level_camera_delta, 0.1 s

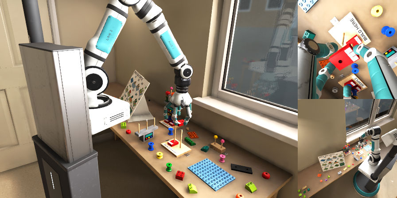R 163 449 911, 0 100 0, -52 0 85, 106, tips 0 -41 147, 30 -11 153, 42 57 146, -42 57 147, -31 -10 154. Base. Camera 619, 0 35 94, 100 -1 0

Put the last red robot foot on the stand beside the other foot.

R499503495500500500501i489501497m500500500r500500500l511501497
